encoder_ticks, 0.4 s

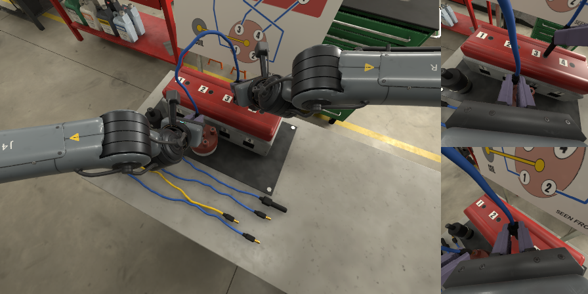R joints 119 39 -120 116 -44 -29 -34, 606 -131 211, 76 19 -62, 24 -97 0, 19. L joints 107 28 -111 119 -44 -38 -36, 546 2 166, 71 -35 -61, -44 -90 0, 14. Torso joints 403. Base. Head -10 64. Camera 221 -11 635, 43 -8 -90, -17 -98 0
3404,2495,687,3369,1546,1715,1665,19,3267,2367,784,3397,1549,1614,1643,14,403,0,0,2048,1934,2775

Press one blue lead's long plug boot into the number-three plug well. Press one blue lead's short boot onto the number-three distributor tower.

3390,2496,682,3368,1559,1702,1656,0,3253,2365,776,3393,1564,1601,1630,0,403,0,0,2048,1932,2775
